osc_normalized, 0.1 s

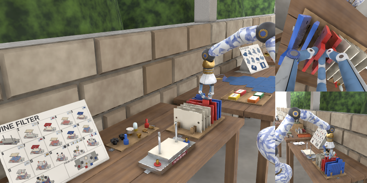R 542 -54 152, 0 -1 -100, -1 100 -1, 4, tips 0 -15 145, 3 6 145, -6 6 143. Base. Camera -88 1308 630, 62 -73 -28, -77 -64 -5

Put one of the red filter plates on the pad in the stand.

[0.001, -0.002, 0.115, 0.000, 0.000, 0.000, 0.36, 0.000, 0.000, 0.000, -0.006, 0.001, -0.006, 0.000, 0.000, 0.000, 0.000, 0.000, 0.000]
